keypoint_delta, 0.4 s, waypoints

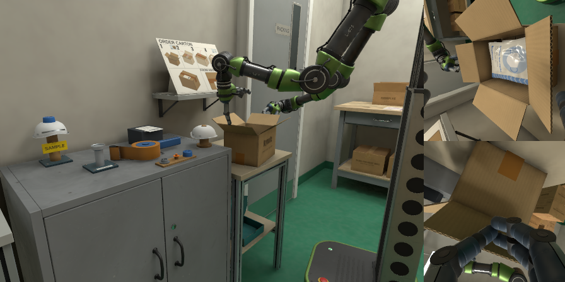R 328 255 1510, -49 41 -77, 84 46 -29, 0, tips 0 -5 145, 12 4 146, -12 4 146. L 119 146 1161, 50 61 62, -50 78 -37, 126, tips 0 83 140, 12 -84 140, -12 -83 141. Base. Camera 436, 0 25 97, 100 1 0

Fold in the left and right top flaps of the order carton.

R498500501502500499502500499t500502499i500499500m500499500 L499535469536475535458441534t500501500i500501501m500500501 B500500500
